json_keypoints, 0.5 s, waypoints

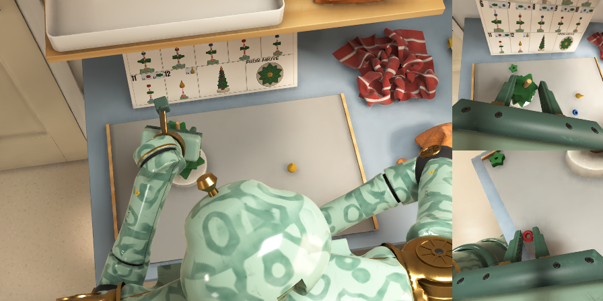R 268 -4 28, 20 61 -76, 95 -31 0, 20. L 474 81 211, 62 -19 -76, -30 -95 0, 43. Base. Camera -66 71 1333, 39 -6 -92, -15 -99 0
{"right": {"points": [244.2, -77.2, 119.3, 249.1, 2.6, 27.6, 287.3, -9.9, 27.6]}, "left": {"points": [400.1, 104.4, 303.0, 464.6, 51.1, 211.4, 483.4, 111.1, 211.4]}, "base": [0.0, 0.0, 0.000]}

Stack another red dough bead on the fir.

{"right": {"points": [244.3, -76.8, 119.1, 249.4, 2.7, 27.3, 287.2, -9.6, 27.3]}, "left": {"points": [400.1, 104.4, 284.5, 463.1, 46.3, 192.9, 484.9, 116.1, 192.8]}}
